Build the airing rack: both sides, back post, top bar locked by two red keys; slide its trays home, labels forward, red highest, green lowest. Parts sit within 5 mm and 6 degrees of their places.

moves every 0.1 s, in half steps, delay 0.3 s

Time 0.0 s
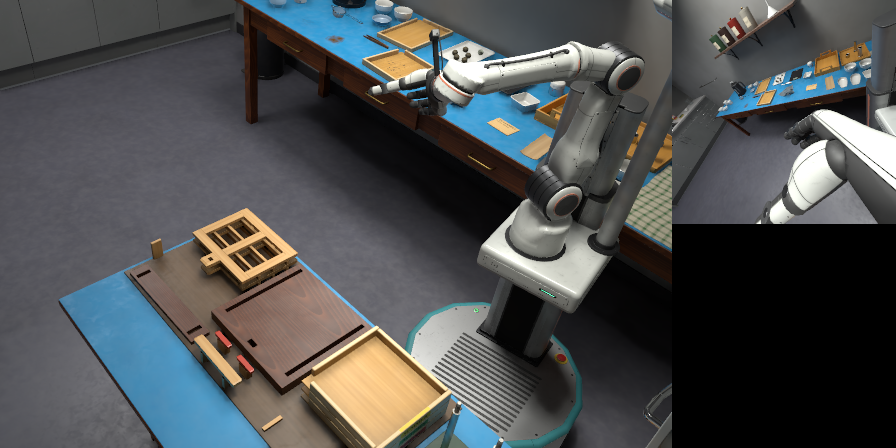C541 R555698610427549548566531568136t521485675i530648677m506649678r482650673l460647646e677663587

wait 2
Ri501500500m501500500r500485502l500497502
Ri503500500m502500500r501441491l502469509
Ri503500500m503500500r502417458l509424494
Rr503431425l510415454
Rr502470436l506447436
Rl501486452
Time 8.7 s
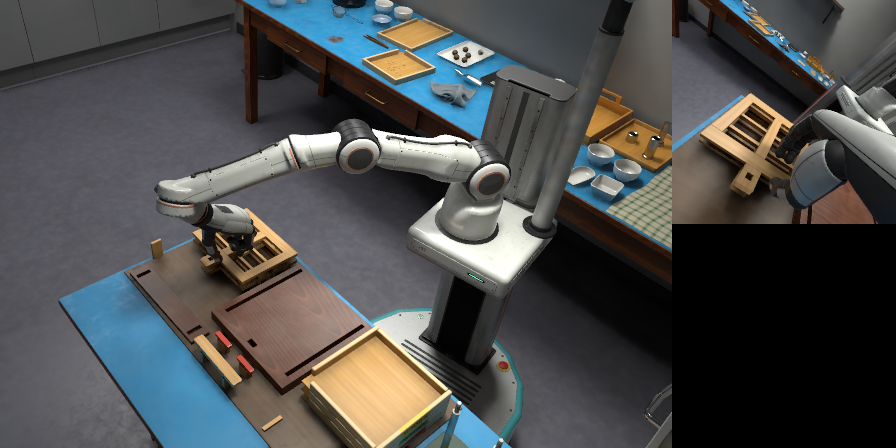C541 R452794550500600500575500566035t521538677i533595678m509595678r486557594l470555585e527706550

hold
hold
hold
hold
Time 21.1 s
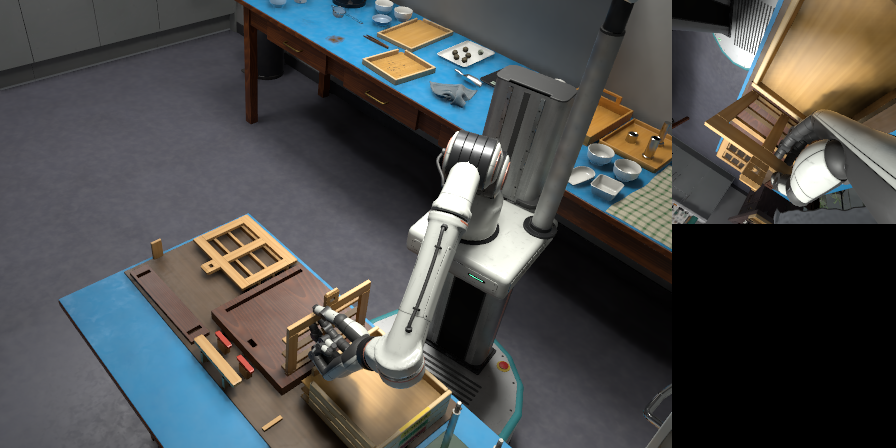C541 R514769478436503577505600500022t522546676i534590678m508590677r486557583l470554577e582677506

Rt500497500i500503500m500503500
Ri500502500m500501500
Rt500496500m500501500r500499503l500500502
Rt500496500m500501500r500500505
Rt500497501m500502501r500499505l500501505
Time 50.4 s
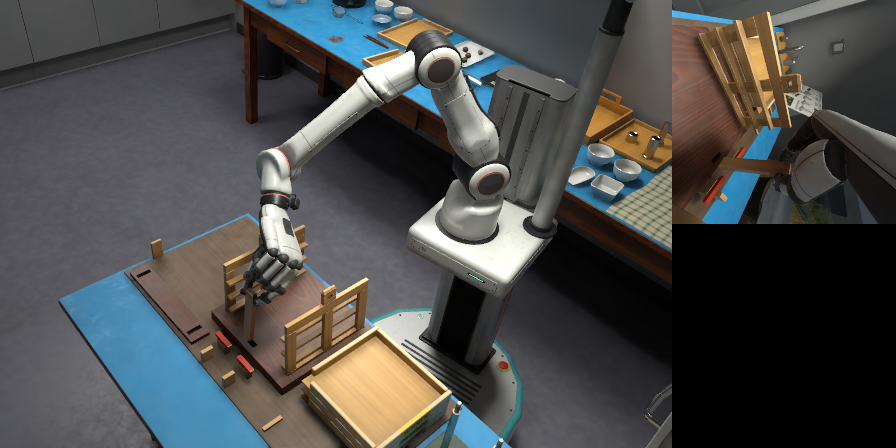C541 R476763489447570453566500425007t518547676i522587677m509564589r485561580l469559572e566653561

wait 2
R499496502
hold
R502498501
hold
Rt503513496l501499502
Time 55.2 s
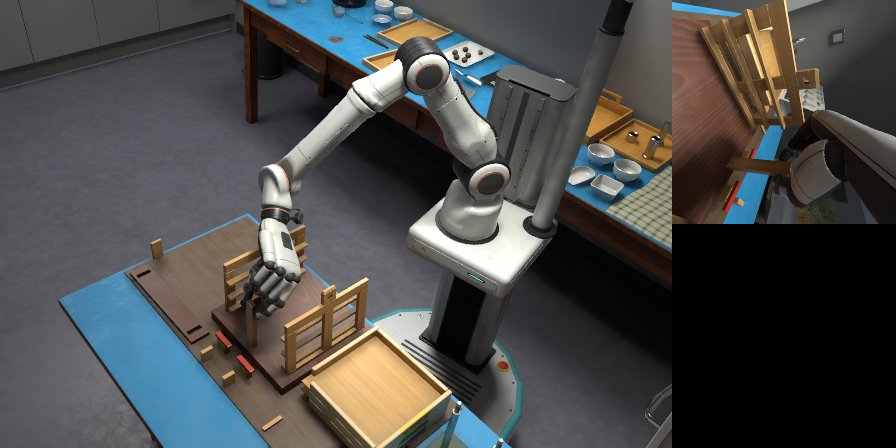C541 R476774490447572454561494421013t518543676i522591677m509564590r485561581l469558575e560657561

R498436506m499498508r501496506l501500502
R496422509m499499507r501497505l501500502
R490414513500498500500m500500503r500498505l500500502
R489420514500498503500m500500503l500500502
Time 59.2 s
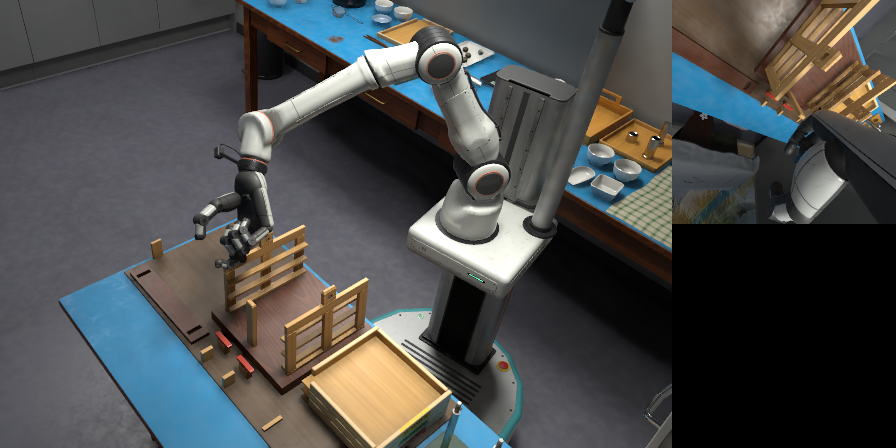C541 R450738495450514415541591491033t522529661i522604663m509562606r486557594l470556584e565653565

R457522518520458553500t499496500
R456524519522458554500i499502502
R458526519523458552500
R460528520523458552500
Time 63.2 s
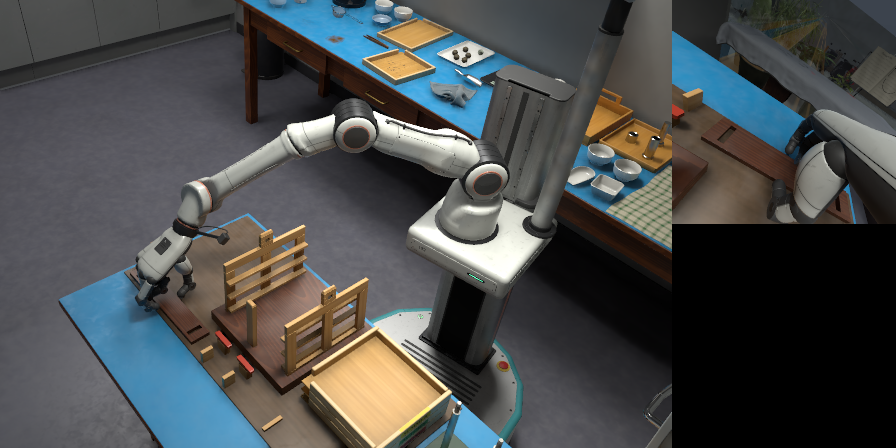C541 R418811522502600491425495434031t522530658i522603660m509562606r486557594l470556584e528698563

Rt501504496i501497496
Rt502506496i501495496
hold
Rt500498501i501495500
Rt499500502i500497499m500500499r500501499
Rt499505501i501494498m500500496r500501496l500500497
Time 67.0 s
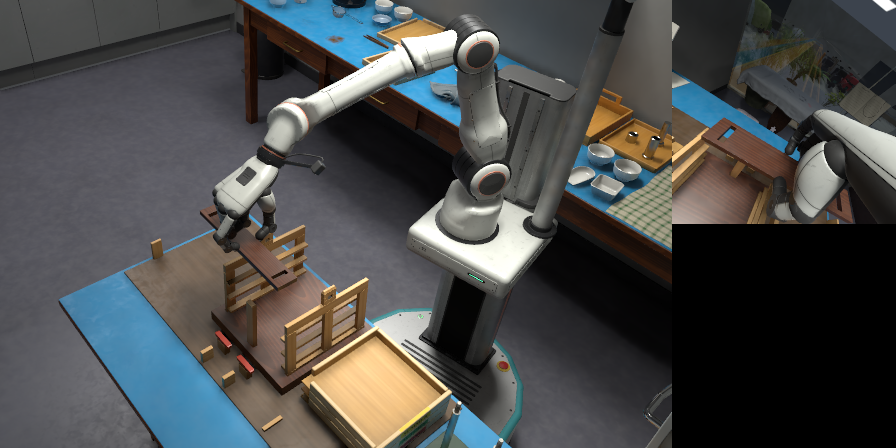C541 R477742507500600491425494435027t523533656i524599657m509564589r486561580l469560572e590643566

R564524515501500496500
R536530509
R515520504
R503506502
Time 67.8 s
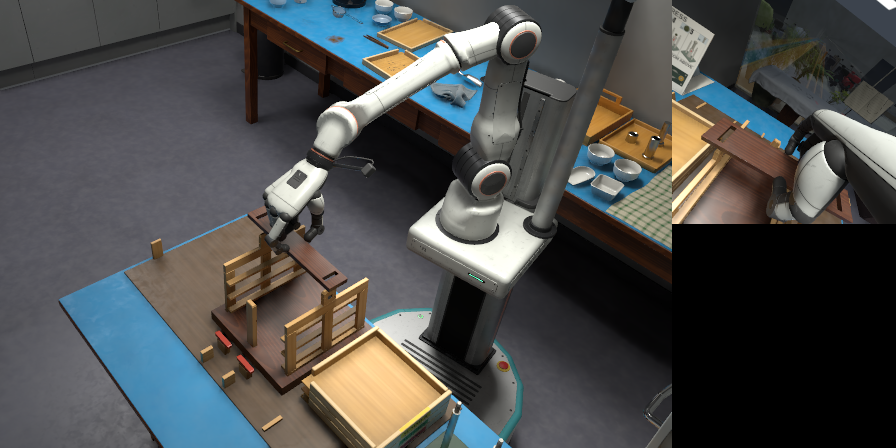C541 R498747511502600491425496435027t523533656i524599657m509564589r486561580l469560572e607640571

hold
R500500500
hold
Rt501511496i501490497r499501499
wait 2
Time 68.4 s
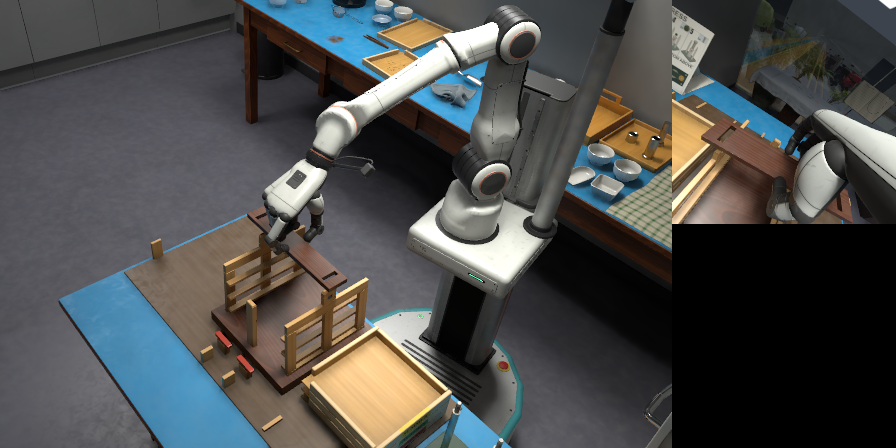C541 R498747511502600491425496434027t523533656i524599657m509564589r486561580l469560572e606641571

Rl501499502
Ri502489496
hold
Rl501499501
hold
Rl501499501
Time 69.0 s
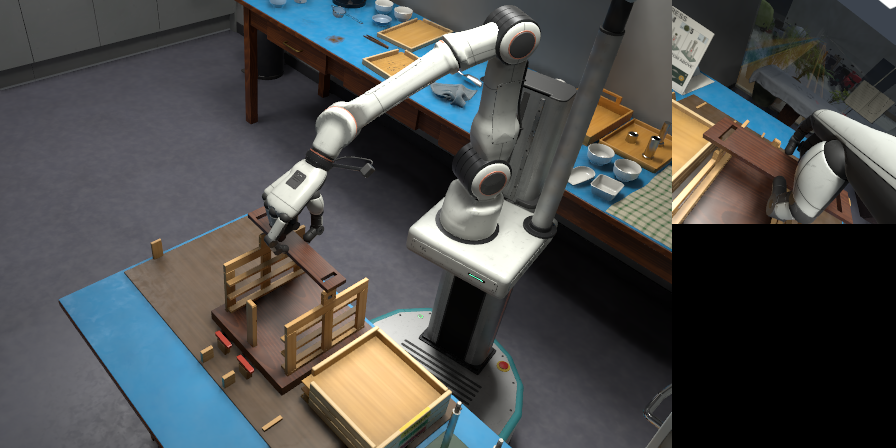C541 R498747511502600491425496434027t524533656i523599657m509564589r485561580l469559573e606641571

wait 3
R503504502500498503500
R504512501501498506500
R504514501502498507500
R504512501502498507500
R503512502
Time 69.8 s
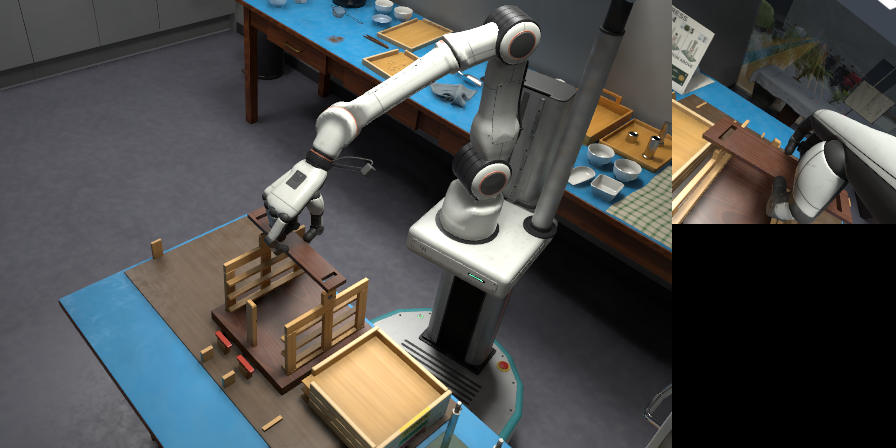C541 R498748511501600492425495434027t524534656i524599657m509564589r485561580l469558574e606640571

R500512503
R502512501
R502512501
R502510501
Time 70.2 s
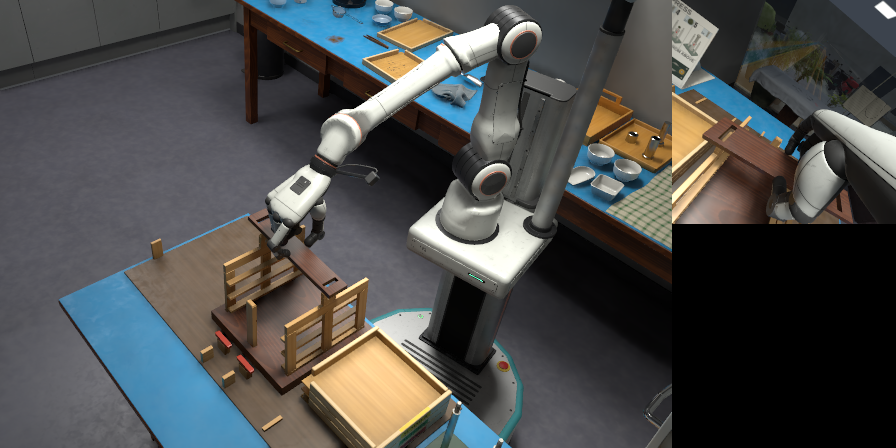C541 R498751511497600493426493433027t524534656i524599657m509564589r485561580l469558574e606640571

R500510500
R505506496
R509500492
R509498492
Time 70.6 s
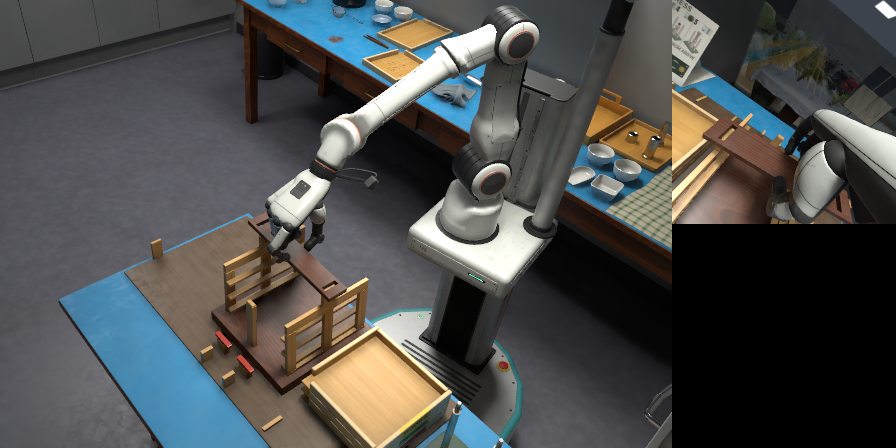C541 R498754511497600493426493433027t524534656i524599657m509564589r485561580l469558574e605641570

R509498492
R506498495
hold
hold
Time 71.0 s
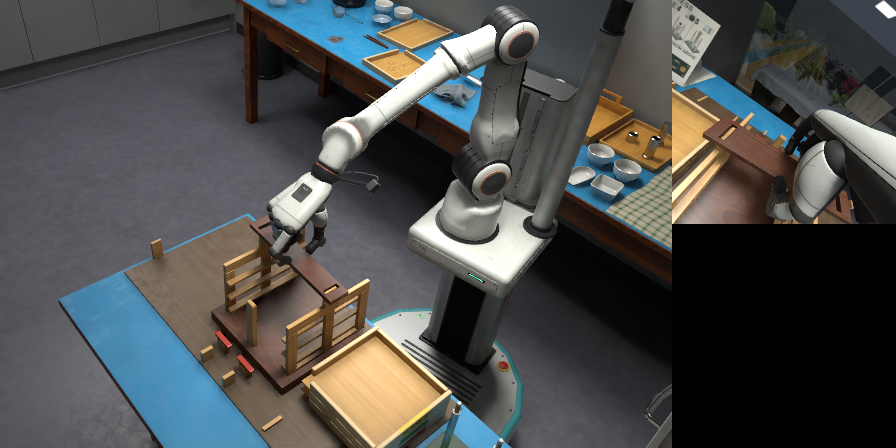C541 R500755509497600493426493433027t524534656i524599657m509564589r485561580l469558574e605641570

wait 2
R499500502497498500500
R499504502496498499500
R499508502495500496500
R499508502496500495500
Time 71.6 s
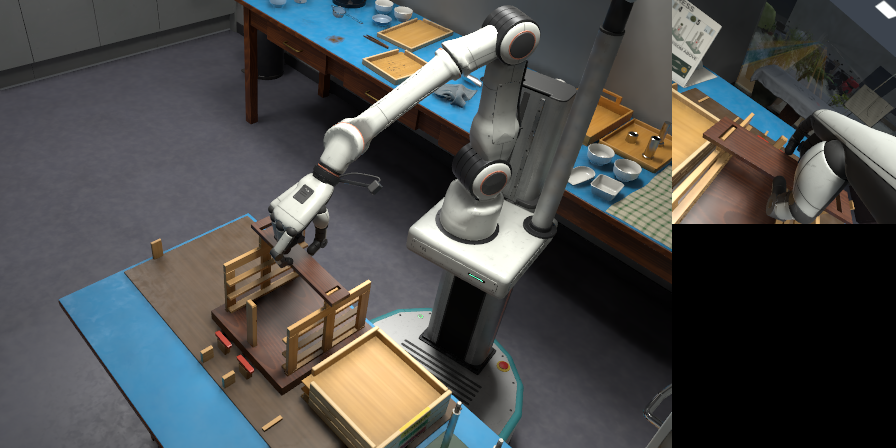C541 R500755509497600493426493433027t524534656i524599657m509564589r485561580l469558574e605641570

R500508503495500496500
R500508503
R500510503
R502510501
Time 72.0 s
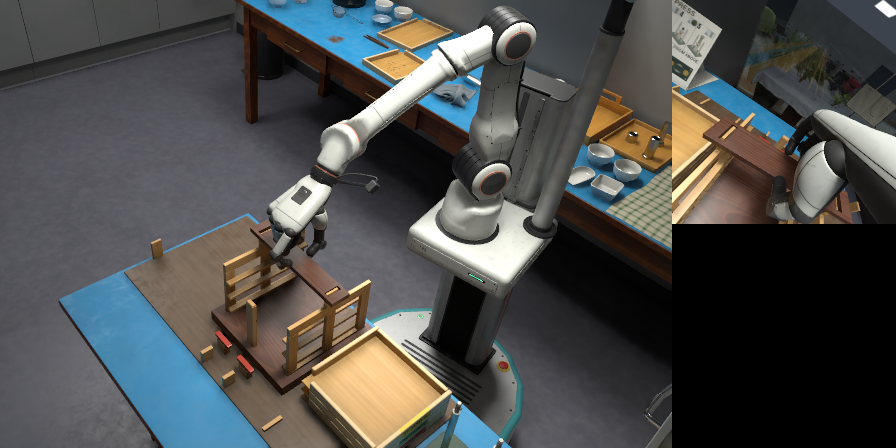C541 R500757509500599489426493433027t524534656i524599657m509564589r485561580l469558574e603641570

R502510501
R502510501
R502510501
R500510500
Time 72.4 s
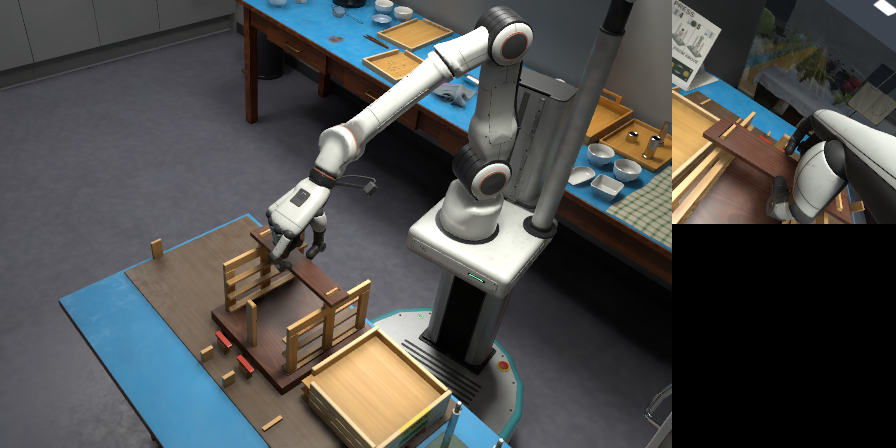C541 R500759509500599488426492433027t524534655i524599657m509564589r485561580l469558574e601641569

R500510500
R502510501
R502508501
R499508502500500500500
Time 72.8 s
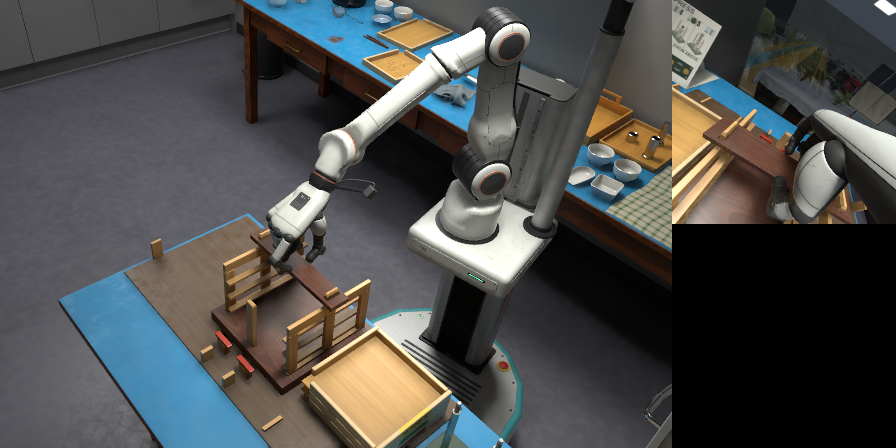C541 R499762509500599488426492433027t524534655i524599657m509564589r485561580l469558574e599641568

R500506500
R502502501
hold
R502498501
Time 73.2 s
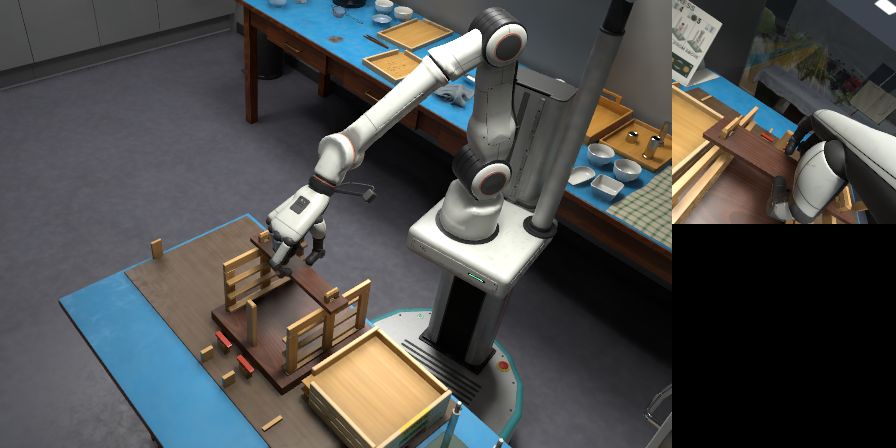C541 R499764509501599488426493433027t524534655i524599657m509564589r485561580l469558574e598641568

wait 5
Rt500509497i501490496l500499501
Rt500504499i501495499
Rt500499500i500501500l500501500
Rl501501500
Rt500498500i500502500
Rt500497501i500503500l501500500
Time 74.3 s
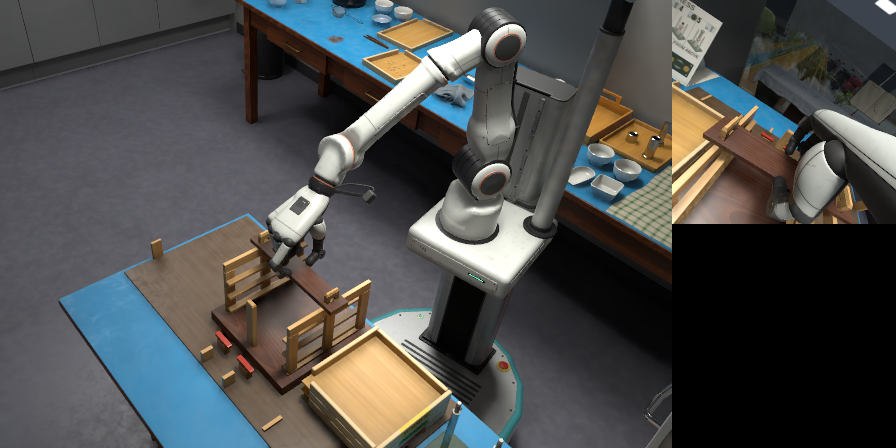C541 R500764509501599488426493433028t524533655i524600657m509564589r485561580l468558574e598641568

Rt495494509i498507509m500498507r501497504l501500502
Rt497495509i498506510m500499508r500498504l502497505
Rt497496507m499501510r500497509l501498508
Rt498500502m499500509r500500506
Rm500499507r500499503l501500505
Rt499500500m500499505r500500503
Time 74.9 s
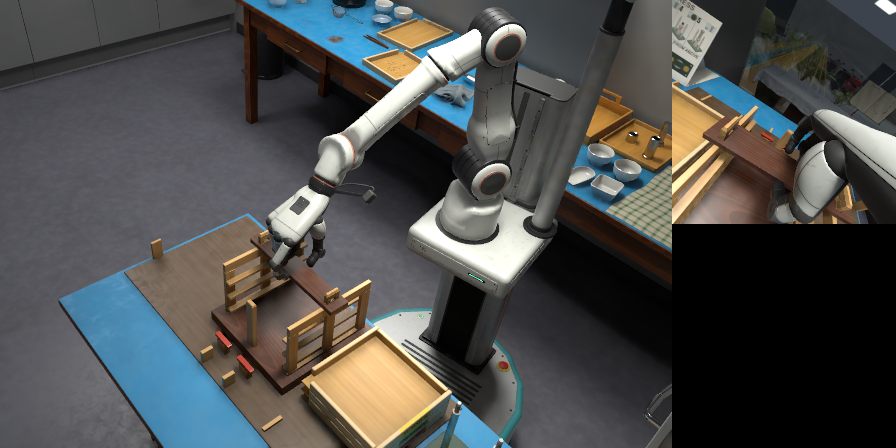C541 R500764509501599488426493433037t521527664i522607667m509562596r486559584l469556578e598641568

Rt502499501r500500503l501500502
Rr500500503
Rr500500503
Rt501501498i500499498r500499502
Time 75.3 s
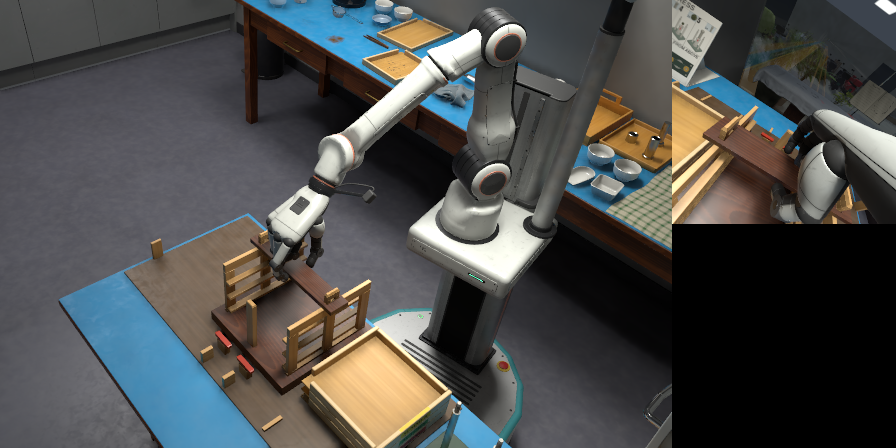C541 R500764509501599488426493433037t519527665i522607667m509562605r486558590l470555584e598641568

R500486500t502507489i502493489
R500468500t502511489i502488490
R481452498503500500500t502510492i502489493
R455444494506500499500t501508498i501491499
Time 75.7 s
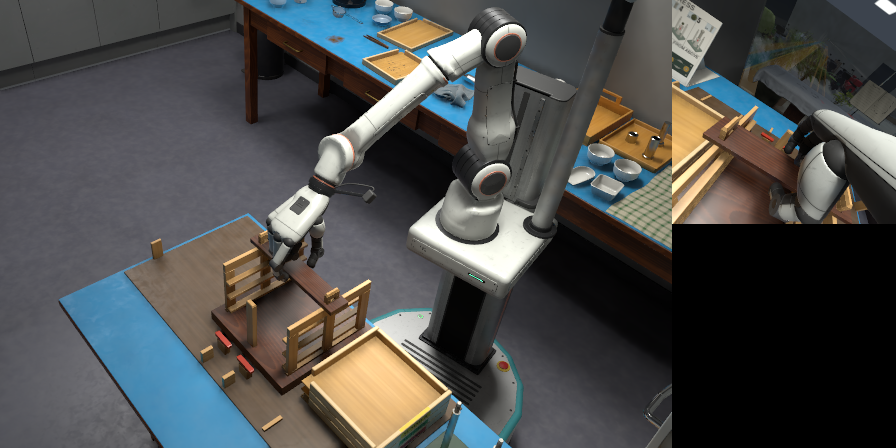C541 R499763509501599488426493433033t522529662i522604663m509562605r486557593l470555585e599641568

R425450494507500498500
R407464498507500498500i501496500
R395476504507502500500t500503500
R396486509507502500500
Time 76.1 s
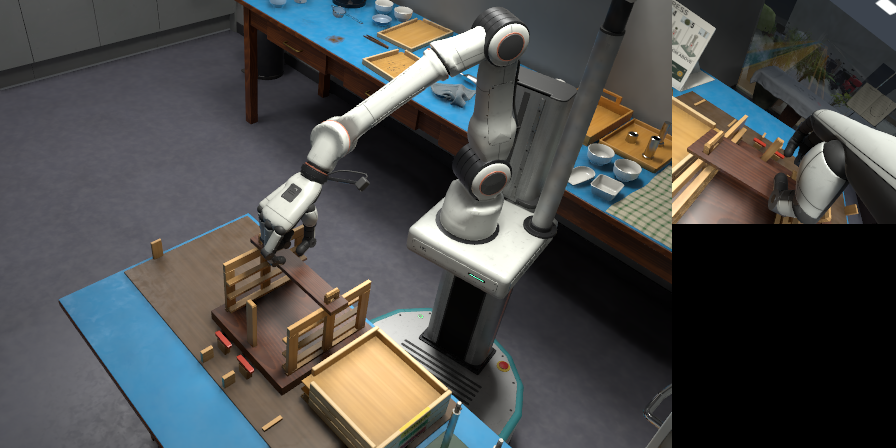C541 R491752508501600492426495433015t524540655i524592657m509562605r486557593l470555585e597642568

R398492513507500500500t501499499i500498499
R394496518506500502500t501502498i501495498m500500498r500500498l500500498
R396502519506502502500t500501500i499500500m500500501r500500501l500500501
R398504523506502502500m500500501r500500501l500500501
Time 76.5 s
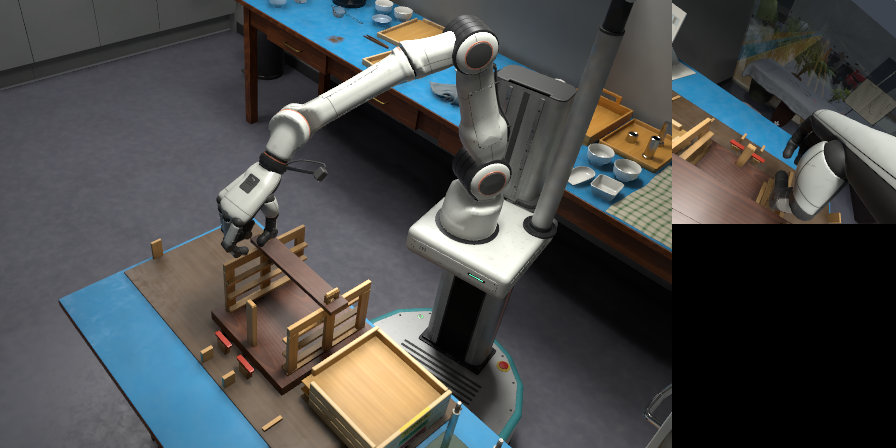C541 R467749510503600498426501433012t524542655i525590657m509562605r486557593l470555585e579647563

R400508527508500503500i499502501
R402510531508500503500
R401512536508502503500
R404516538506502502500
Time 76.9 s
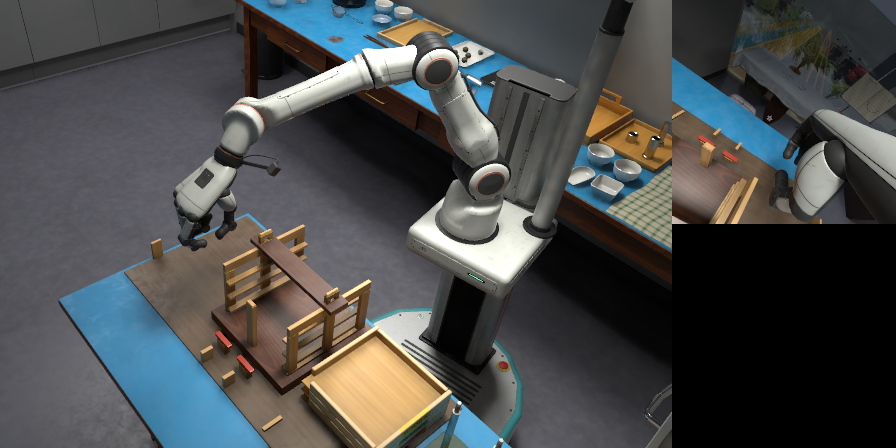C541 R445750515504600503426505433011t524543655i525589657m509562606r486557594l470555585e560657561

R412518541506500502500
R416522545508500503500
R428522546508500503500
R438524546508500503500
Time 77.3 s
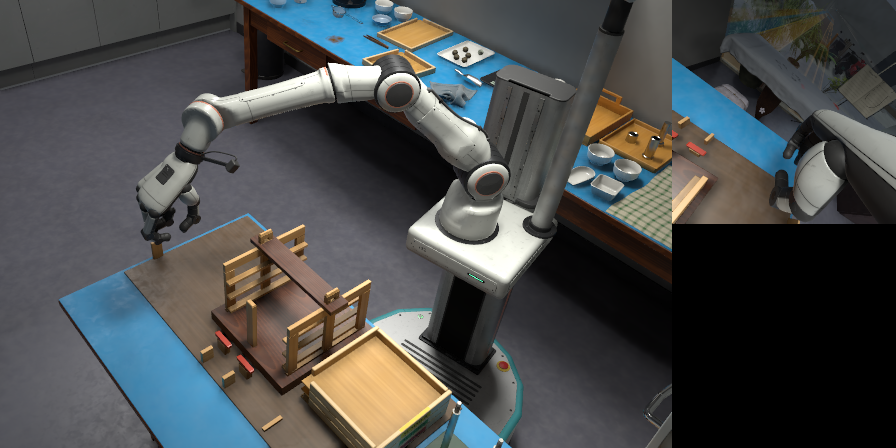C541 R423753524505599509425509434011t524544655i525590657m509562606r486557594l470555585e542673561

R449524544508500503500
R468522539506500502500
R483518530
R495508514503500502500
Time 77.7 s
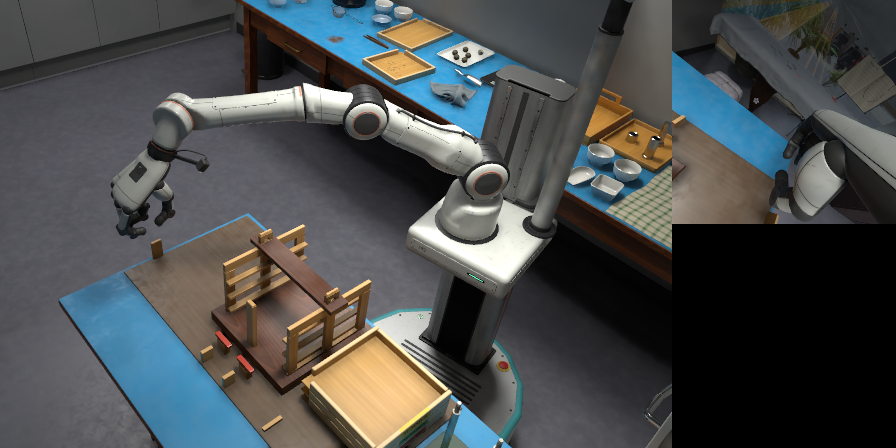C541 R409759534504599515425513435011t524544655i525590657m509562606r486557594l470555585e530693563

hold
hold
hold
hold
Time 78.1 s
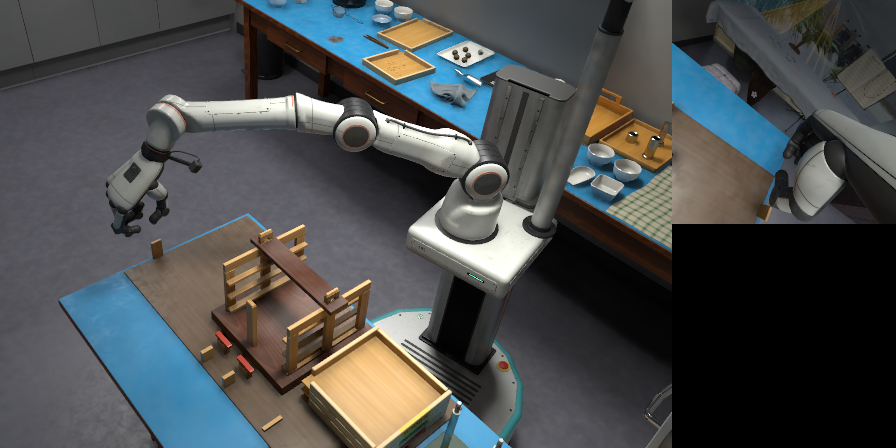C541 R406762538504598517425514435011t524544655i525590657m509562606r486557594l470555585e528698564

hold
R504496501
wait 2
R503496500
hold
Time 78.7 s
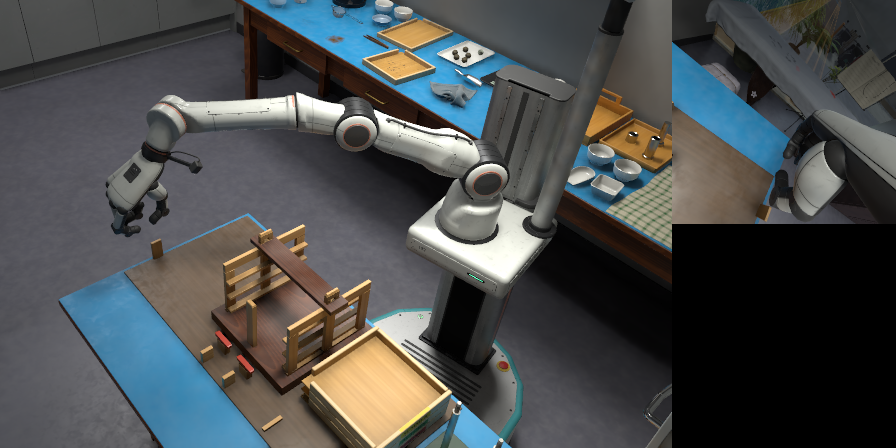C541 R406762538503598517425514435011t524544655i525590657m509562606r486557594l470555585e528697564

hold
B500504500
B501514500
B503527500
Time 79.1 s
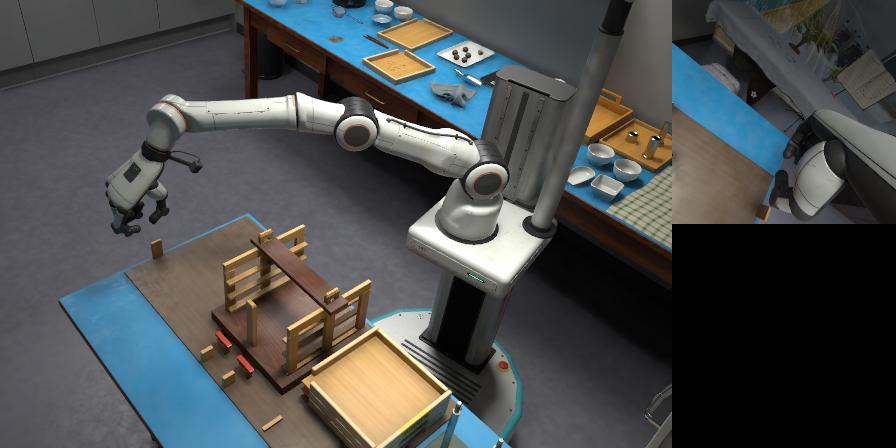C541 R406762538503598517425514435011t524544655i525590657m509562606r486557594l470555585e528697564

B504539500
B505549500
B506555500
B506559500
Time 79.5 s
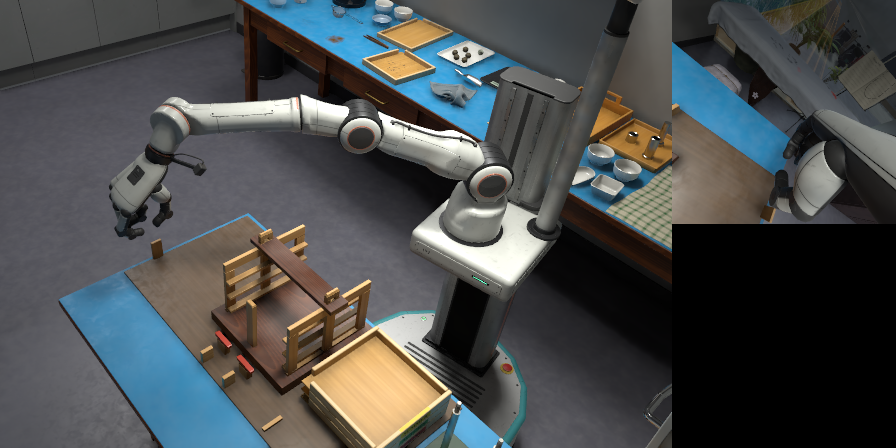C541 R411762533504599517425514435011t524544655i525590657m509562606r486557594l470555585e536697556

B506563500
B506562500
B506559501
B505554501
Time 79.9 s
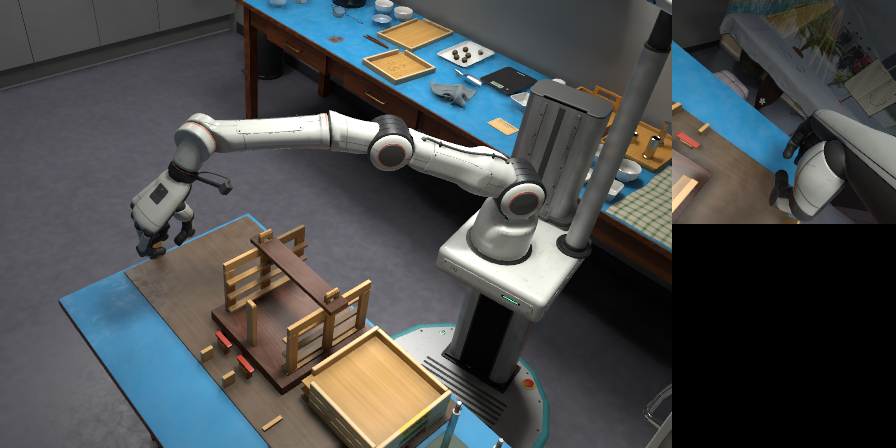C541 R430762515504598517425514435011t524544655i525590657m509562606r486557594l470555585e554697538

B504544500
B504535500
B503523500
B501510500
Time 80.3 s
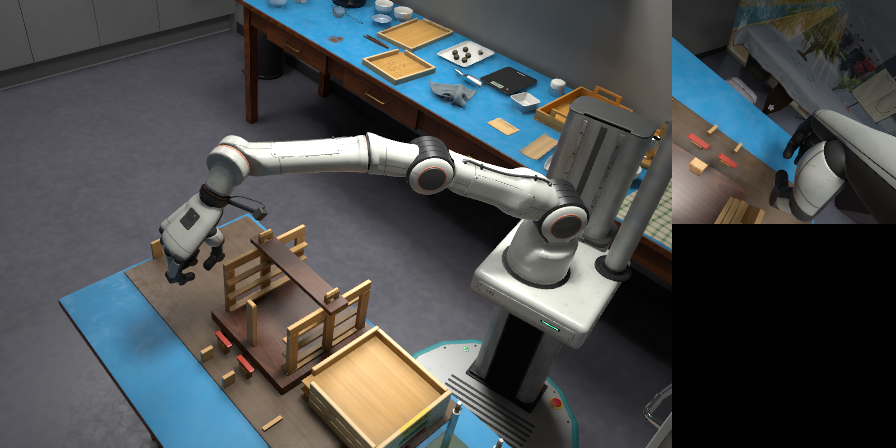C541 R448762497503598517425514435011t524544655i525590657m509562606r486557594l470555585e571697522

hold
hold
hold
hold
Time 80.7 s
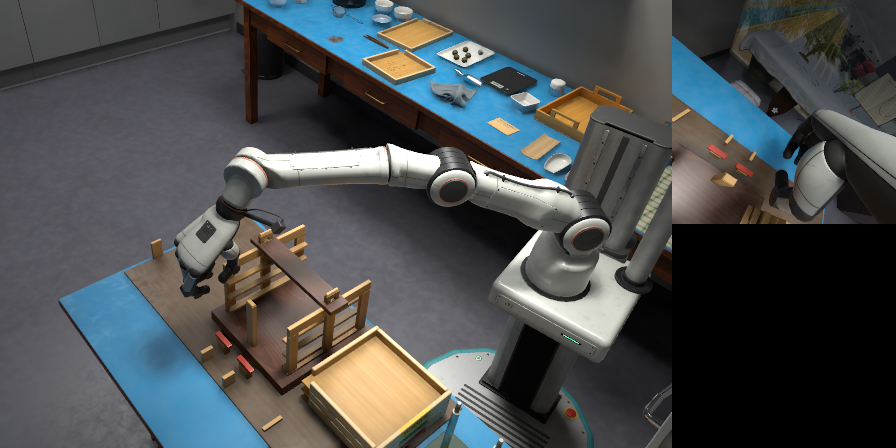C541 R454761492503598518425514435011t524544655i525590657m509562606r486557594l470555585e576697518

hold
hold
hold
R504514501
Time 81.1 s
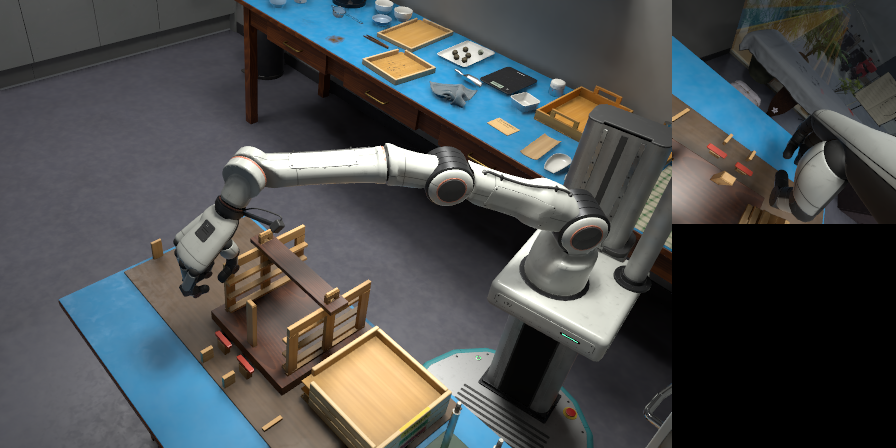C541 R454762492503598517425514435011t524544655i525590657m509562606r486557594l470555585e576697518

R504534501
R503556500
R503572500
R506588499
